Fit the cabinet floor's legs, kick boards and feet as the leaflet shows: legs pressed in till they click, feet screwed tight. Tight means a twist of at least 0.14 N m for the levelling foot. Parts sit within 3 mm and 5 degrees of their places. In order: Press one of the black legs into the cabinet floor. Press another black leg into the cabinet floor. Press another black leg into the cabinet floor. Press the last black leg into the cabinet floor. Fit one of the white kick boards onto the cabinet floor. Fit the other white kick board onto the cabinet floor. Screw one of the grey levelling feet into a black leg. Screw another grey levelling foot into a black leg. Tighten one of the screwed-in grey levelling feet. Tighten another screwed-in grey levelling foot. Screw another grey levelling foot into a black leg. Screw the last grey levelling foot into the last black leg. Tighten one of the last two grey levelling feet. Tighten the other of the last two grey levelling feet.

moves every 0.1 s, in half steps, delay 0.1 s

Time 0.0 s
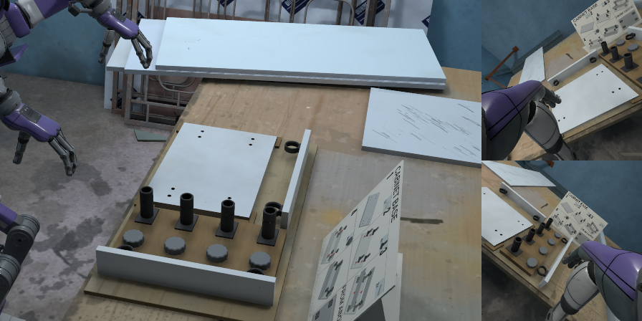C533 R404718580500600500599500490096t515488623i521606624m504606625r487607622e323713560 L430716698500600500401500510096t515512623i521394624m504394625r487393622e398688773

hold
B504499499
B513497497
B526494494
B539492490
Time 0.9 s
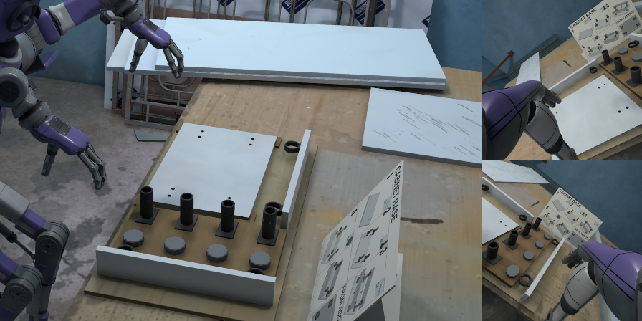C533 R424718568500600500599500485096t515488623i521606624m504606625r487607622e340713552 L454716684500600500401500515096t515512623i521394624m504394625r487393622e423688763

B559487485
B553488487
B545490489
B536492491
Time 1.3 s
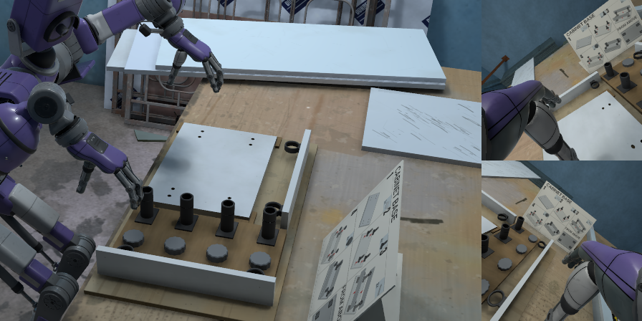C533 R443718554500600500598500481096t515488623i521606624m504606625r487607622e359713542 L479716669500600500402500519096t515512623i521394624m504394625r487393622e451688749

B524495494
B511498497
hold
hold
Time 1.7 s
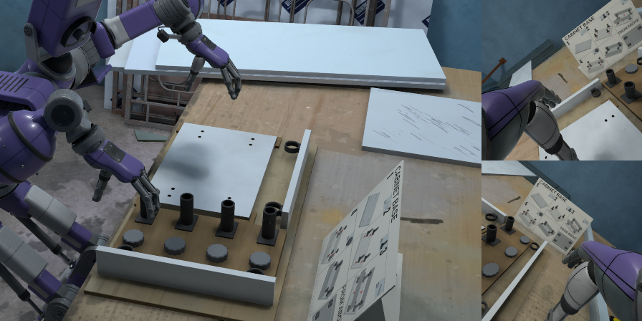C533 R450718549500600500598500479096t515488623i521606624m504606625r487607622e367713537 L487716664500600500402500521096t515512623i521394624m504394625r487393622e464688742

hold
hold
hold
hold
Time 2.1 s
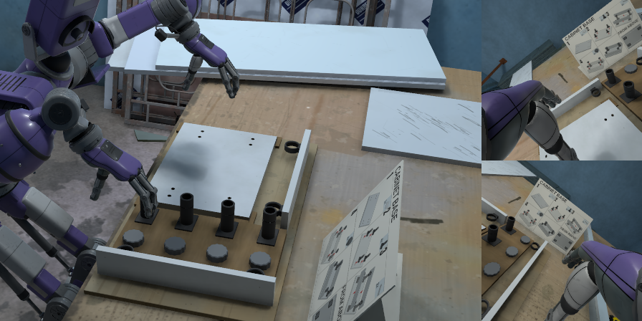C533 R449718549500600500598500479096t515488623i521606624m504606625r487607622e366713538 L486716664500600500402500520096t515512623i521394624m504394625r487393622e463688742

hold
hold
Li501500500r500513502
Li502500500m501500500r500540494
Li502500500m502500500r502561468
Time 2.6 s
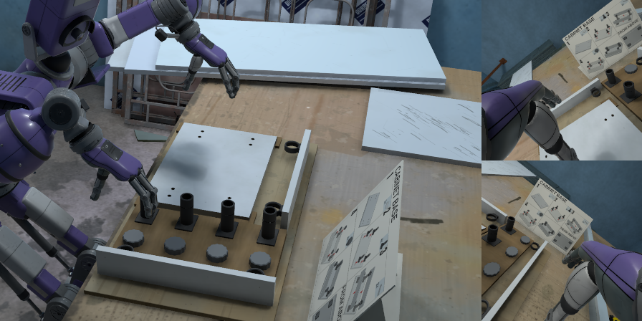C533 R449718549500600500598500479096t515488623i521606624m504606625r487607622e367713538 L487716664500600500402500520096t515512623i522394624m504394625r487401623e463688742

Lr503551450
Lr503524453
Lr501505474
Lr500500491
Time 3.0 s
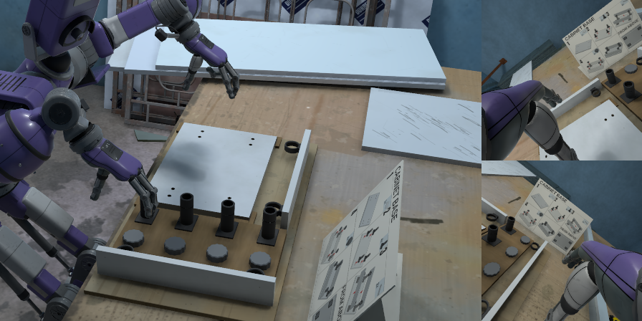C533 R449718549500600500598500479096t515488623i521606624m504606625r487607622e367713538 L487716664500600500402500520096t515512623i523394624m506394625r490460571e463688742

Lr500500497
hold
Ri501500500r500487501
Ri502500500m501500500r500460494
Rm502500500r502439468
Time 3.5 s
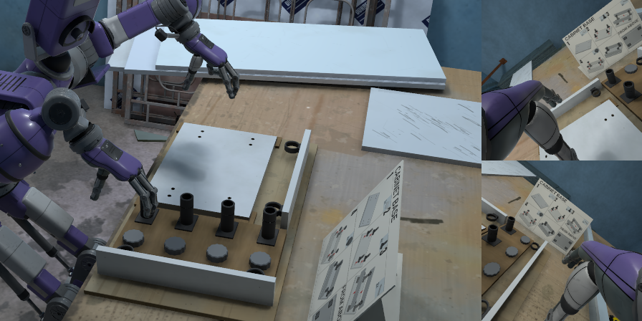C533 R449718549500600500598500479096t515488623i522605624m504606625r487599622e367713538 L486716664500600500402500520096t515512623i523394624m506394625r490460566e463688742

Ri502500500m502500500r503449451
Rr503476453
hold
hold
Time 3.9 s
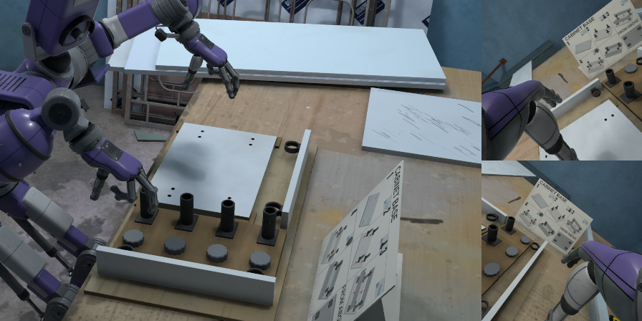C533 R449718549500600500598500479096t515488623i524605624m506606625r490540571e367713538 L486716664500600500402500520096t515512623i523394624m506394625r490460566e463688742

R511496517510482489500t500501500i500497501m500499500r500500497 L496514479500514500500t500499500i501503501m500501500
R523488535521464477500t500506501i500490501m500493500 L492530458500526500500t500494501i501510501m500507500
R535474547528450463500t500511501i500486501m500488500 L490538447500532500500t500488501i500515501m500512500
R539460549534444449500t500515501i500488500m500488500 L489538445500534500500t500486501i500512500m500512500
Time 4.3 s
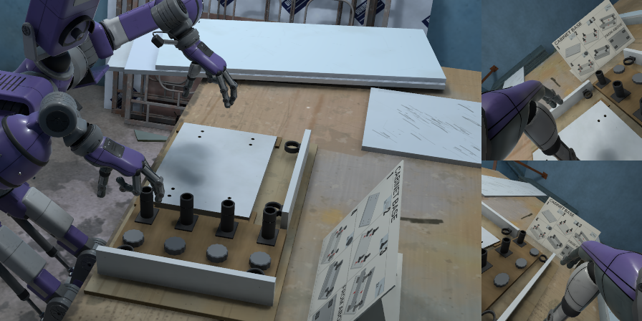C533 R454715556514598514599486502089t515494624i524595626m506600625r490540566e367718538 L485721657500600500407500535089t515506624i524405626m506400625r490460566e466691739

R538442540534446438500t500513501i500490500m500488500 L489538445500536500500t500488500i500511500m500512500
R540434524532452432500t500512500i500491500m500488500 L490538447500536500500t500489500i500504500m500512500
R547438510526456433500t500506500i500496500m500494500 L491538446498534501500t500494500i500505500m500506500e514522474
R554448499516464440500t500504500i500496500m500495500 L490538447498534501500t500494500i500504500m500505500e513520475
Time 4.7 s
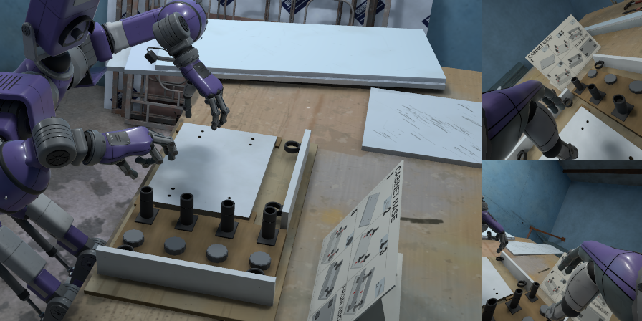C533 R462703564541581542580446526062t515508625i524584626m506586625r490540566e368725538 L483728647500600501417500556064t515493624i524414626m506414625r490460566e469695735

R551468493507476460500t500504500e526480495 L489534450497532499500t500494500i500502500
R541486497500486478500t501517498i499491499m500491498r500500498e531486497 L491534453499530498500t501480498i499509500m500510499r500500498
R531496504496490491500t500503500i500498500m500498500r499500500e537496498 L491532453500530500500t500495500i500503500m500503500r499500500
R525500505498494497500t500497500i500502500r500500501e535502499 L489536450498532501500t500504500i500500499m500499500r500500501
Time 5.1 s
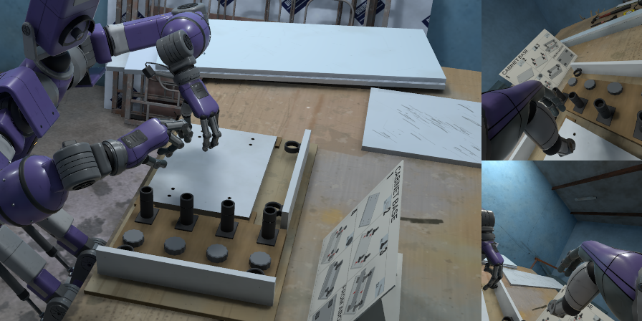C533 R473697564552567553558427535046t516518624i523579625m506580624r490540565e373722537 L481736636500600501433500574044t516480624i523420626m506421625r490460565e471700729

R530502509495494503500r500500501e554516503 L490534452498530501500i501496500r500500501
R545502518489490509500i500502500e592522510 L491528460499524498500
R560502526487488513500 L494526466499522498500i500499500
R577508538487492525500 L495528463498526501500t500501500
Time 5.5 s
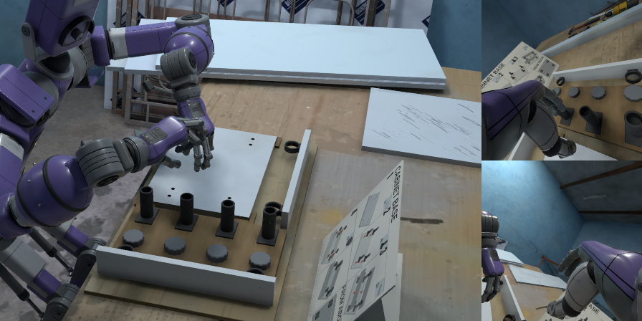C533 R481697567545572553558432544055t515512624i524582625m506582625r490540566e387725538 L479743626500600500450500587055t515488624i524417626m506417625r490460566e474705722

R599518550489498543500 L491532453498530501500
R609534558492508550500 L490534452500530500500
R607552559493518545500 L491534453500530500500
R597572558491524537500 L492524465499522498500
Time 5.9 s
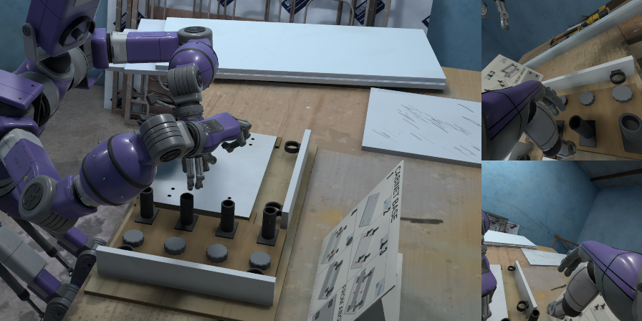C533 R501704578520586547576456547055t515512624i524582625m506582625r490540566e414720546 L477750616500600501471499596056t515488624i524418625m506417625r490460566e475710714

R584588556487522528500 L496510483499510498500
R570598557480516520500
R561606561475510516500e540512536
R548612559467504512500
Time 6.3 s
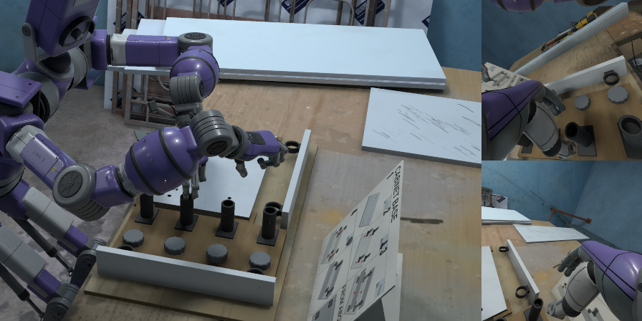C533 R518723590507594534589479540055t515512624i524582625m506582625r490540566e428719556 L477752612500600500478500598056t515488624i524418625m506417625r490460566e475713710

R537620557460498509500
R526608548461496506500
R516584535468494502500
R507556522478494500500
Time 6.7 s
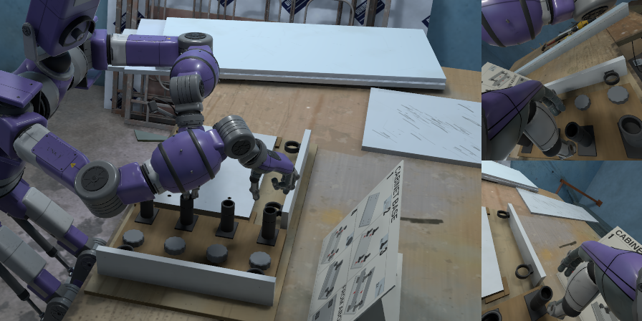C533 R525747601500600507589497545055t515512624i524582625m506582625r490540566e436723564 L477752612500600500478500597056t515488624i524418625m506417625r490460566e475713710

R503522508490498499500
hold
hold
hold
R500522500t500506500i500495500m500495500 L498522501t500495500i500505500m500505500
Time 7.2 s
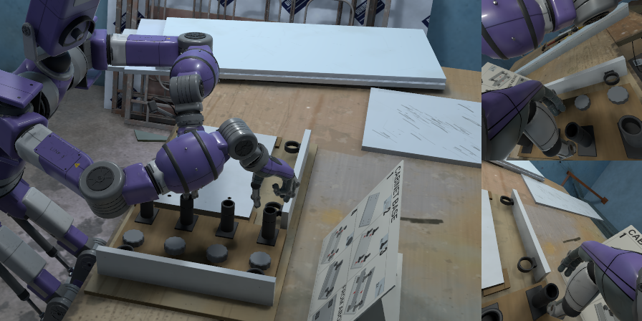C533 R525752602500600500588500547055t515512624i524582625m506582625r490540566e438724566 L477752612500600500478500597056t515488624i524418625m506417625r490460566e475713710

R498544501 L498542501
R499554498i500495500m500495500 L498552501t500495500i500505500m500505500
R499550498t500504500i500495500m500495500e492518495 L498552501t500496500i500505500m500505500e499522503
R500548500t500504500i500495500m500495500 L500548500t500496500m500505500
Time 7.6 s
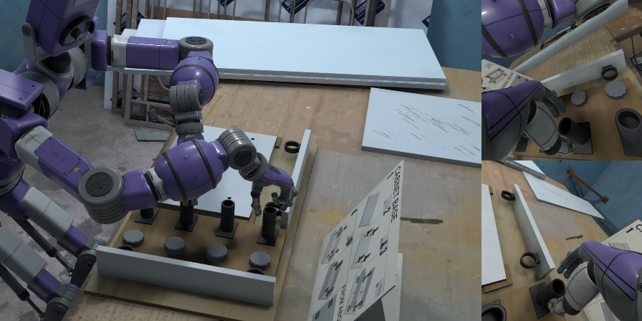C533 R525759602500600500588500547045t515517624i524577626m506577625r490540566e437728566 L476759613500600500478500597047t515484624i524422625m506422625r490460566e475717711

R500542500t500504500i500495500m500495500 L500544500i500505500m500505500
R501526502t500504500i500495500m500495500 L500526500t500496500i500504500m500505500
Rt500504500i500495500m500495500 Lt500496500i500504500m501505500
R498500501t500504500i500495500m500495500 Lt500496500i500504500m501505500
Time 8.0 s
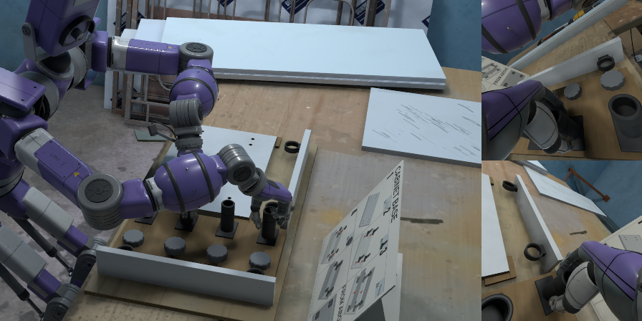C533 R525768602500600500588500547035t515521624i524571626m506571625r490540566e436732566 L476768613500600500478500597037t515480624i524428625m506428625r490460566e475721711

Rt500504500i500494500m500495500 Lt500496500i500504500m500505500
Rt500505500i500494500m500495500 Lt500496500i500504500m500505500
Rt500501500i500499500m500499500 Lt500496500i500504500m499500500
Rt500506499i500498499m500498499r500500499 Lt499501500i500504500m500499500
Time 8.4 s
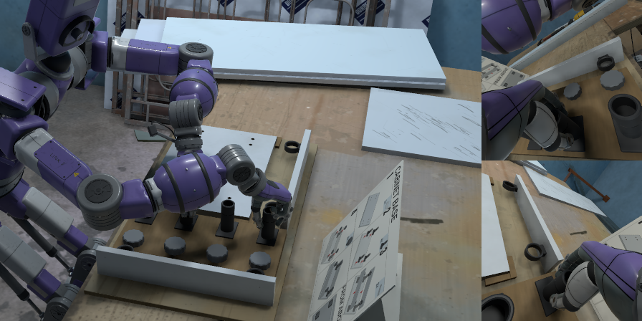C533 R525768602500600500588500547027t515524625i524566626m506566626r490540566e435732566 L476768613500600500478500597028t516476625i524433625m506433626r490460566e475721711

Rt500510497i499496498m500496498r500500497 Lt500496499i500501500m500503499
R500496500t501513497i499494498m500495498 L501496502t500491498i499503499m500506498r500500497
R499470503m500495498r500500497 L504470507t500494499i499501499m500504499
R497446507i499493499m500494498r500500497 L508448519t500494499i499502499r500500497
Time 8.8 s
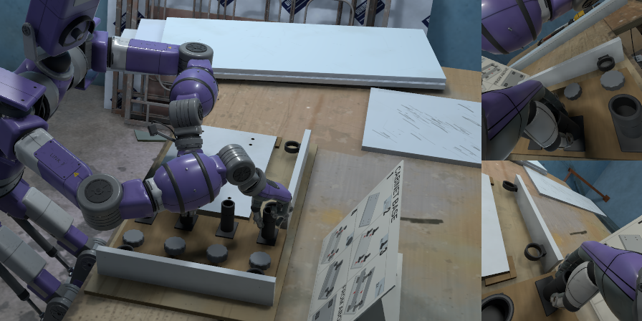C533 R525766602500600500588500547025t515525624i524566625m506566625r490540563e436731566 L477765613500600500478500597026t515475624i523433625m506434625r490460564e475720712

R496456505 L518458550t500493499m500504499r500500497
R494480506r500500497 L532482579t501492498i500504499e492490576
R484472527 L541498593t501491498m500505498r500500497e486496585
R467454552t501512497r500501497 L539500594t501489498i500505499m500506498r500499497e481502584
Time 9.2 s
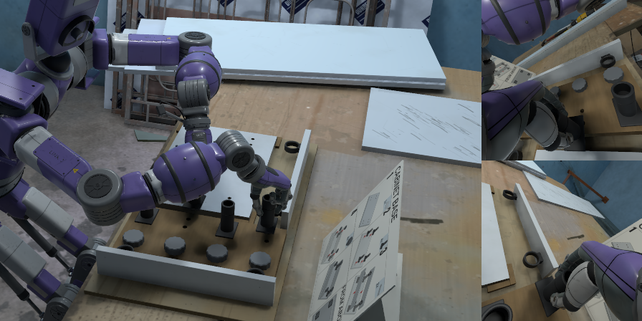C533 R524759604500600500588500547025t515525624i524565626m506566625r490540560e436728565 L482760626501600500478500597026t515475624i524433625m506434626r490460561e474717721

R454462568 L536500593t500493498i499503499m500504498e477504582
R447484577 L538500592r500499498e471504581
R443502582r500501498 L540502595r500499498e468504576
R445514581 L539502594m500504499e467502567
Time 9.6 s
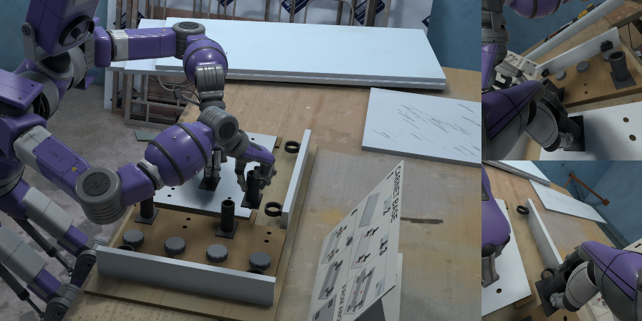C533 R514752619501600500588499547025t515525624i524565626m506566625r490541557e436727564 L490760646501600500478501597026t515475624i523433625m506434625r490458558e469718740

R447532577 L539502594e465502563
R453542571501498502500 L540500595e463500560
R466546551 L539502594
R478546533 L539502594
